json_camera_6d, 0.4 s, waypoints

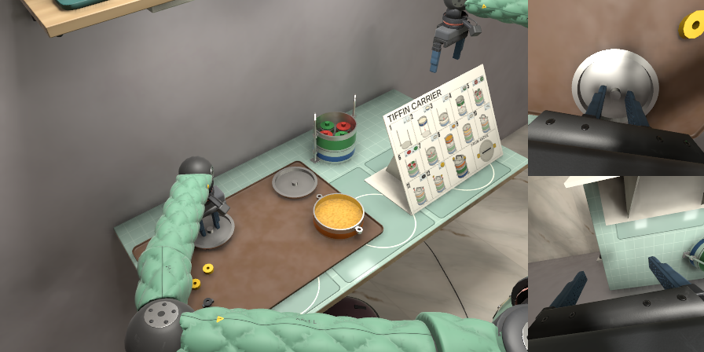R 580 -365 1391, 8 74 67, -78 46 -42, 110. L -154 147 1234, 7 74 67, -82 43 -38, 34. Base. Camera 946, -8 -74 -67
{"right": {"position": [0.580, -0.365, 1.391], "rotation": [0.617, 0.490, -0.616, -0.783, 0.460, -0.419], "gripper": 0.110}, "left": {"position": [-0.154, 0.147, 1.234], "rotation": [0.569, 0.521, -0.637, -0.819, 0.429, -0.381], "gripper": 0.034}, "base": [0.000, 0.000, 0.000]}

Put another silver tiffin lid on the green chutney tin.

{"right": {"position": [0.579, -0.365, 1.391], "rotation": [0.617, 0.490, -0.616, -0.783, 0.460, -0.418], "gripper": 0.110}, "left": {"position": [-0.154, 0.149, 1.236], "rotation": [0.564, 0.522, -0.640, -0.823, 0.424, -0.378], "gripper": 0.000}, "base": [0.000, 0.000, 0.000]}
